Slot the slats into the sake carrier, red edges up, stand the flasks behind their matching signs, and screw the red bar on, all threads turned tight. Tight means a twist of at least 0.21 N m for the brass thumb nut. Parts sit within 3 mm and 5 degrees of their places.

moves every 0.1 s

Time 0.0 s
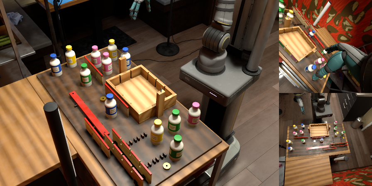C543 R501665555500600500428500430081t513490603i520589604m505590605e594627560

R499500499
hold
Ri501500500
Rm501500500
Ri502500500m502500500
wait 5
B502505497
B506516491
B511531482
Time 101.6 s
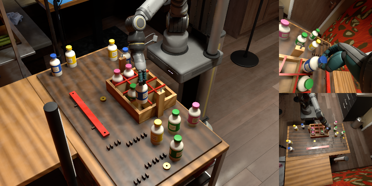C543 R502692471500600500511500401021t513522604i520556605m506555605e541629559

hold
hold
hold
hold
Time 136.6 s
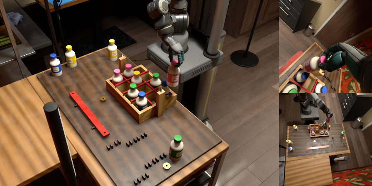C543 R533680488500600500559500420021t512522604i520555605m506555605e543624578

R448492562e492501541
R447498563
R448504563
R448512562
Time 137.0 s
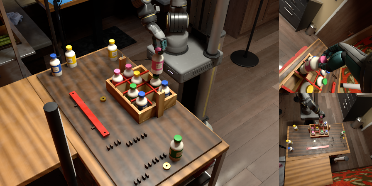C543 R519679504500600500559500420021t512522604i520555605m506555605e541625590

R450519560
R453525556
R458528550500500500500
R468528538
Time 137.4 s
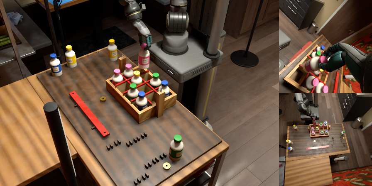C543 R504687522500600499559499420021t512522604i520555605m506555605e541626595

R479526525
R489518513
hold
hold
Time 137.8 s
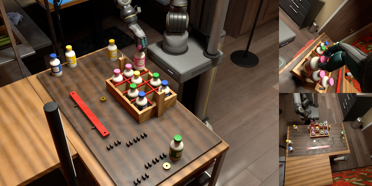C543 R500692527500600500559500420021t512522604i520555605m506555605e541625594

hold
hold
R499502500
R499506500
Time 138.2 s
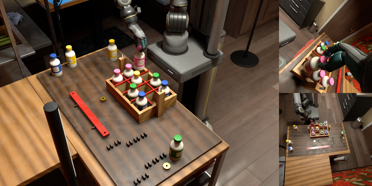C543 R500693527500600500559500420021t512522604i520555605m506555605e541625593

R499515501
R499523501
R500531500
R500536500
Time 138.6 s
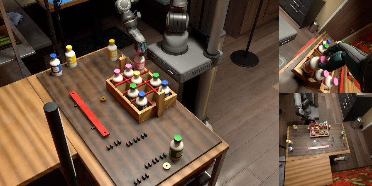C543 R500698527500600500559500420021t512522604i520555605m506555605e540625591

R500535500
R499531500
R499524500
R499517500
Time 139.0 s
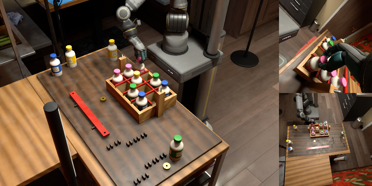C543 R500708527500600500559500420021t512522604i520555605m506555605e539625584

R499511500
R499507501t502522493i498489497m499490497
Rt501508498i499496499m500497499
R500503500t500499500i500501500m500501500
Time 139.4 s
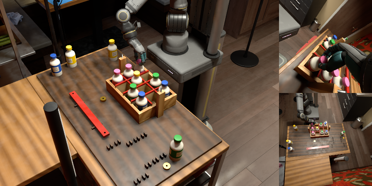C543 R500711527500600500559500419022t512521604i520556605m505556605e539625581

R500502500t500499500i500501500
Rt500499500i500502500m500502500
Rt500499500i500502500m500502500
Rt501495500i500505500m500506500
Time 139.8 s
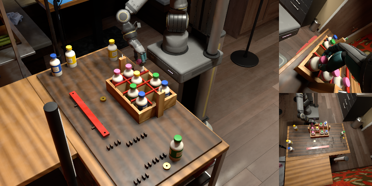C543 R500712527500600500559500420027t512519604i520558605m505559605e539625581

Rt501494500i500505500m500506500
Rt501496500i500504500m500504500
Rt500499500
hold
R499498501
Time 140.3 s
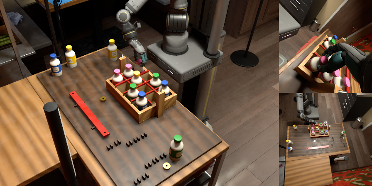C543 R500712527500600500559500420036t513514604i520563605m505563605e539625581

R499490501
R497481501500501500500
R489473504500504500500
R477470508500508500500
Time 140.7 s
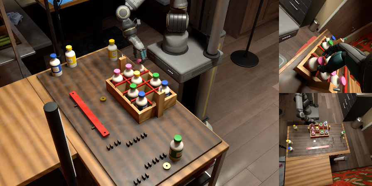C543 R498707528500600500558500419036t513515604i520563605m505564605e539625584

R461469514500513500500
R448470518500517500500
R439476522500520500500
R434484524500522500500
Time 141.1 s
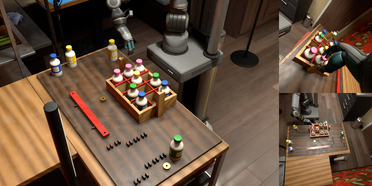C543 R484698533500600500543500410036t513515604i520563605m505564605e539625582

R432494525500523500500e478511442
R431502525500523500500
R430507525500523500500
R430511525500523501500
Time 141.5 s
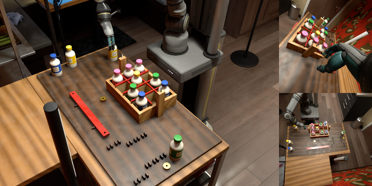C543 R463698540501600500520500402036t513515604i520563605m505564605e531629565

R430512526500523501500
R430513526500524501500
R430513526500524500500
R430513526500524500500e451534496
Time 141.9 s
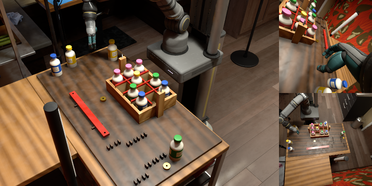C543 R442702548501600500496500400036t513515604i520563605m505564605e516637558

R430513525500524500500e452536501
R431513525500524501500
R434512524500523501500
R439511522500521501500
